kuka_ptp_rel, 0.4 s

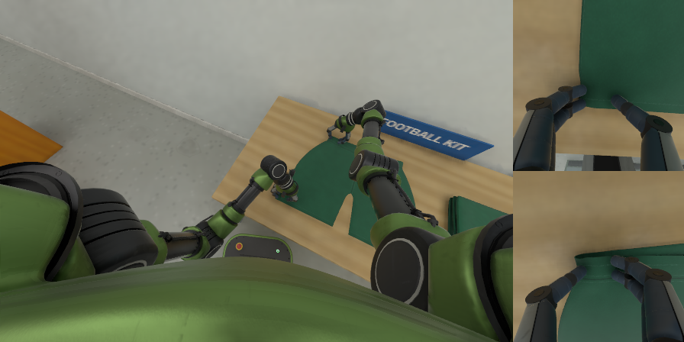R joints 18 48 37 40 -84 90, 718 -360 19, 0 0 -100, -38 -93 0, 35, tips 0 -26 146, 12 26 147, -12 26 146. L joints -39 2 108 38 -95 116, 357 -89 18, 0 0 -100, -38 -93 0, 35, tips 0 27 145, 12 -25 146, -12 -25 146. Torso joints 568. Base. Camera 95 6 773, 45 5 -89, 11 -99 0

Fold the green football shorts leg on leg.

R: PTP_REL {A1 0.34, A2 0.06, A3 -0.13, A4 0.00, A5 -0.17, A6 -0.30}
R: GRIP(20.9)
R: SET_thumb({thumb_x 0.0, thumb_y 4.5, thumb_z 0.1})
R: SET_index({index_x 0.0, index_y -4.0, index_z 0.0})
R: SET_middle({middle_x 0.0, middle_y -4.0, middle_z -0.1})
L: PTP_REL {A1 -0.55, A2 0.18, A3 -0.40, A4 -0.16, A5 0.49, A6 0.29}
L: GRIP(21.3)
L: SET_thumb({thumb_x 0.0, thumb_y -4.1, thumb_z -0.1})
L: SET_index({index_x 0.0, index_y 4.6, index_z 0.0})
L: SET_middle({middle_x 0.0, middle_y 4.0, middle_z -0.2})
